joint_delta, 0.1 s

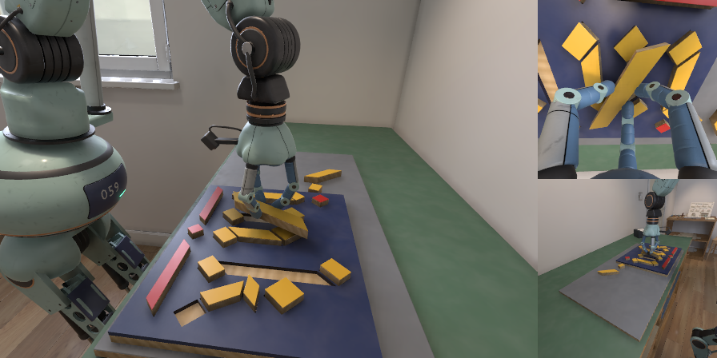R joints 17 31 104 8 38 -87, 459 -131 70, 1 5 -100, 44 90 4, 26, tips 0 -27 147, 17 10 146, -15 9 147. Torso joints 277. Base. Camera 514 -565 324, -10 90 -43, 99 12 2

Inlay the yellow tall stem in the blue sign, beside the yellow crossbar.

R556531441509534321485t500505498i500498500m500496499
